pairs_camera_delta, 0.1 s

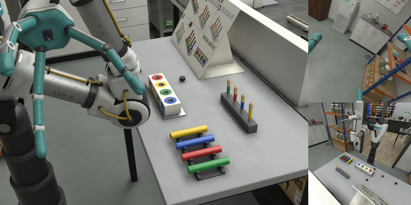R -111 4 427, 34 74 -57, -94 24 -25, 175, tips 0 -96 200, 83 48 200, -83 48 200. Base. Camera 679, -6 -83 -56

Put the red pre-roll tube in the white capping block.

position x=+0 y=+0 z=+0
